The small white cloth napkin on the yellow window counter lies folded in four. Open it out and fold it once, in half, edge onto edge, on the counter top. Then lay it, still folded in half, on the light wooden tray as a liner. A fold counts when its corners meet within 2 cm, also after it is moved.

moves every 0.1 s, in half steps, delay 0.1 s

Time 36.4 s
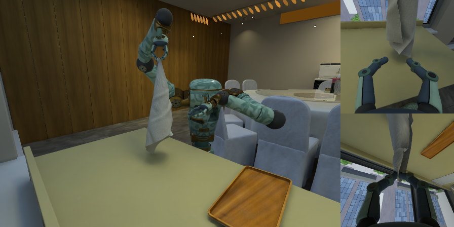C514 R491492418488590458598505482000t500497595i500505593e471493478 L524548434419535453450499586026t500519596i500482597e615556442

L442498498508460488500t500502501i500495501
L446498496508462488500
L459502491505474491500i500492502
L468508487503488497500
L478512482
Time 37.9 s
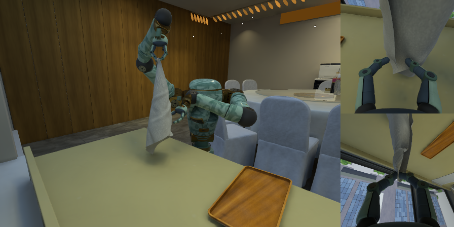C514 R491492418488590458598505482000t500497595i500505593e471493478 L503553426444547432423500564024t500518596i500483596e584552438

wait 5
L503498500t500496500i500504500
L501500499
L503500497t500496500i500504500
L503500497t500496500i500504500
Lt500496500i500504500
L501498501t500496500i500504500
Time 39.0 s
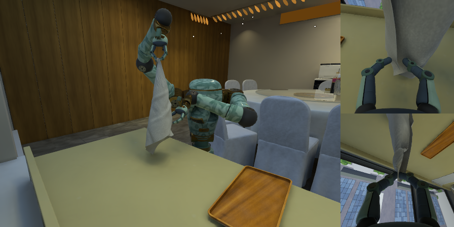C514 R491492418488590458598505482000t500497595i500505593e471493478 L503553425444547432423500564015t500513596i500487596e585552438

Lt500496500i500504500
Lt500496500i500504500
Lt500496500i500504500
Lt500496500i500504500
Lt500496500i500504500
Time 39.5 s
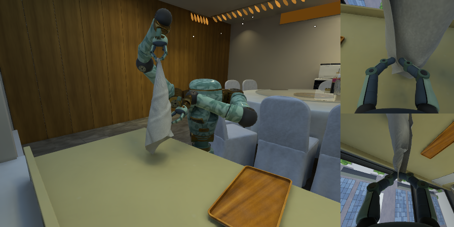C514 R491492418488590458598505482000t500497595i500505593e471493478 L503553424444547432423500564002t500506596i500493597e585552438

Lt500496500i500504500
Lt500495500i500505500
Lt500495500i500506500
Lt500494499i500507499
Lt500496498i500507498
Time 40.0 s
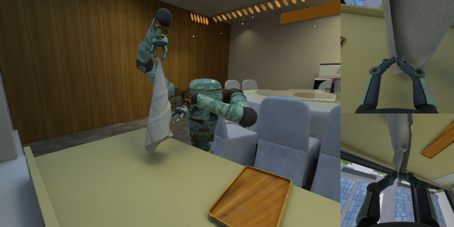C514 R491492418488590458598505482000t500497595i500505593e471493478 L503553424444547432423500564000t500503598i500494599e585552438

Lt500480487i500528480
Lt500469472i500539455
Lt500466459i500537436
hold
Lt500468461i500537437
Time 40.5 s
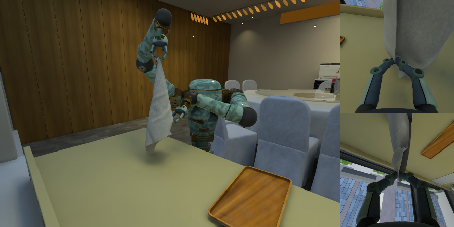C514 R491492418488590458598505482000t500497595i500505593e471493478 L503553424444547432423500564000t500500596i500496597e585552438

Li500538439
Lt500468464
Lt500469465
hold
hold
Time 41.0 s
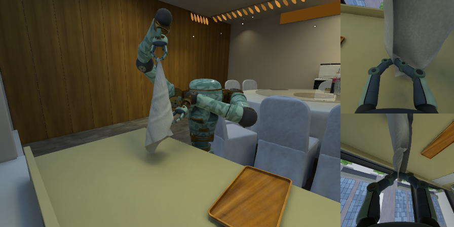C514 R491492418488590458598505482000t500497595i500505593e471493478 L503553424444547432423500564000t500500594i500494597e585552438

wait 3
R500498503 L503496503
R493498502502494504500 L503490511501502499500
R486500500503488508500 L505482518503504497500
R482500499503486508500 L506478522503506497500
R482498499504486507500 L506476522501506496500
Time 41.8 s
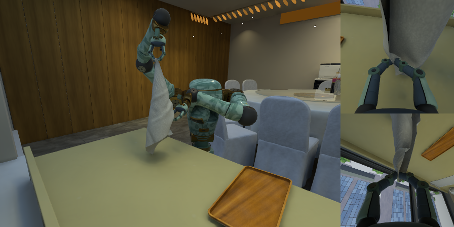C514 R488493417487590459599508487000t500497595i500505593e470493478 L503551427443549434424500566000t500500594i500494597e585551438

R483498498506486508500 L505478524503506494500
R484500499505488510500 L505480521504506496500
R492500500502492507500 L505486513
R499498501
hold
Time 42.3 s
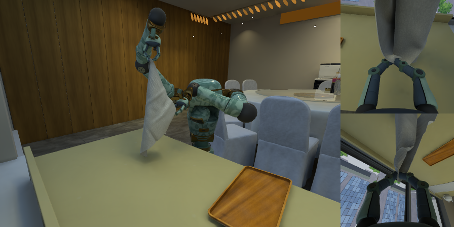C514 R484493416485591461599515498000t500497595i500505593e470494478 L504546431442552438427501569000t500500594i500494597e584547437

L503498503
hold
hold
hold
hold
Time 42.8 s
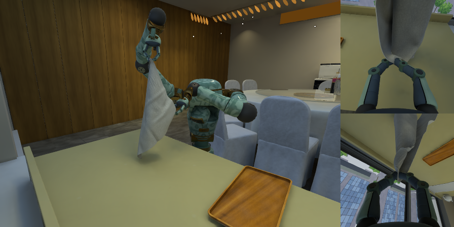C514 R484493416485591461599515498000t500497595i500505593e470494478 L504546431442552438427501569000t500500594i500494597e584547437

hold
hold
hold
hold
hold
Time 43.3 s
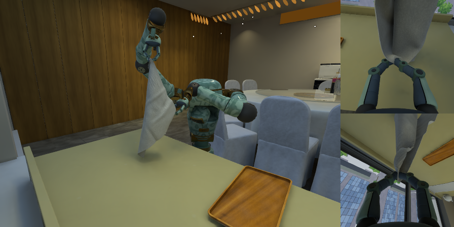C514 R484493416485591461599515498000t500497595i500505593e470494478 L504546431442552438427501569000t500500594i500494597e584547437

hold
hold
hold
hold
hold
hold
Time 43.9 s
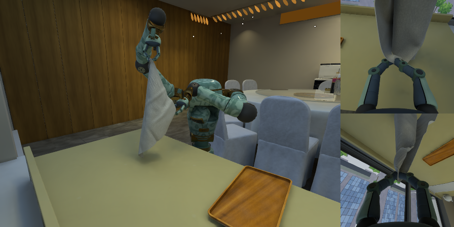C514 R484493416485591461599515498000t500497595i500505593e470494478 L504546431442552438427501569000t500500594i500494597e584547437

hold
hold
hold
hold
hold
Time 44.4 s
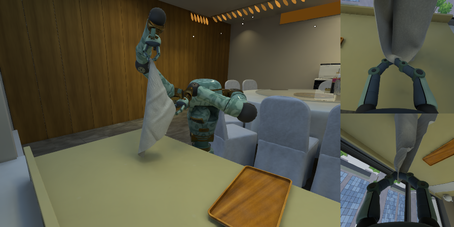C514 R484493416485591461599515498000t500497595i500505593e470494478 L504546431442552438427501569000t500500594i500494597e584547437

R486500503503492503500 L501484520501504499500
R468504505506482508500 L500466538504508496500
R455508507507476512500 L497456550505510494500
R452512510508474515500e483512509 L495450555505512494500
R451516512508474515500e479514513 L492446558507512493500
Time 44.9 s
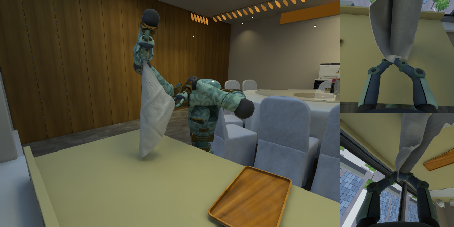C514 R475495417484592463596523515000t500497595i500505593e466496479 L503538441440557444433501574000t500500594i500494597e579540438

R448516514508474515500 L491442560507512493500e473436511
R447518519508474515500 L485440560507510493500
R450522524508474515500 L481440559505510494500e482408525
R451522526508476515500 L476442557505512494500e491404530
R453520527506476514500 L478444556505510494500e491412536
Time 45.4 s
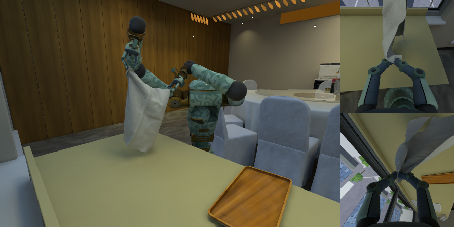C514 R461500422481592465587532537000t500497595i500505593e460501483 L499524455438563453440501580000t500500594i500494597e573524442

R457518528506478514500 L476446552505510494500e487424540
R460516531506478514500 L472450548504510493500e486430544
R464514529505480513500 L473456543505508494500e486438547
R467514529505482510500 L474460539504508496500e487448546
R471510528505486510500 L477464533503506497500e487458543
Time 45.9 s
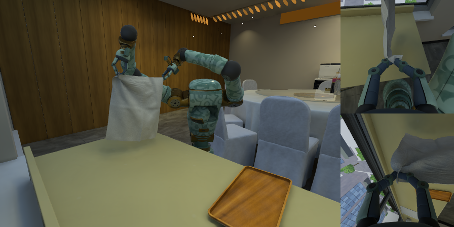C514 R450505429477591466573540555000t500496595i500505593e453507489 L491511468439569461447500585000t500500594i500494597e570503454

R478506523504488507500 L481472529503506497500e487468537
R489502515 L491484519e492484520
R497500506
hold
hold
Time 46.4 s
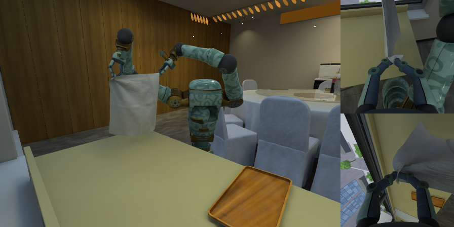C514 R445507433476591466568541561000t500496595i500505593e450511492 L488507473439571465450500587000t500500594i500494597e568495461

R503498503499500501500
hold
hold
hold
hold
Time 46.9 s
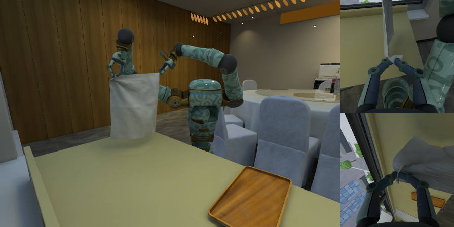C514 R445507433475591466567542561000t500496595i500505593e450511492 L488507473439571465450500587000t500500594i500494597e568495461

hold
hold
hold
hold
hold
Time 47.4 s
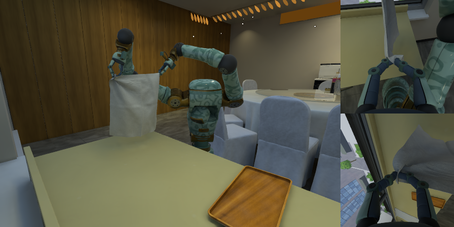C514 R445507433475591466567542561000t500496595i500505593e450511492 L488507473439571465450500587000t500500594i500494597e568495461

R507514498 L506514497
R511530494 L510530493501498499500
R511538491 L512536490503498497500
R515536490499500501500 L514536488501498496500
R522536482500500503500e494522486 L522536482501498496500
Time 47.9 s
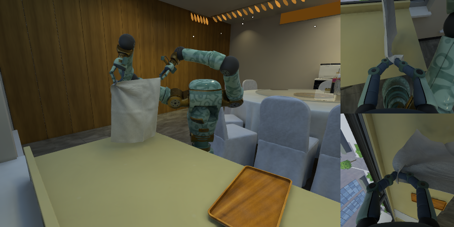C514 R447514430475590466567542561000t500496595i500505593e448515493 L489514470441572465449500586000t500500594i500494597e570498457

R529534475500500503500 L530536474504498496500
R536534468497500503500 L534534466505496494500
R538532465497500503500 L538532465504496493500
R540538463499500504500 L540538463505496491500
R543544460499500504500 L543544460507496493500
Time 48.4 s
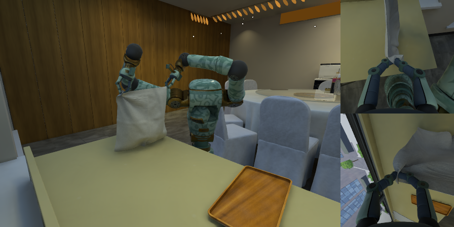C514 R455523422472589465566544560000t500496595i500505593e448517489 L497523462445576466446499584000t500500594i500494597e576502451

R544552456499500504500 L544552456507494490500
R547560453499500504500 L547560453508494488500
R548566452497502506500 L549564453508494488500
R549566453e521500457 L549566453508494488500
R549566453497500506500e525498455 L547566453508494488500
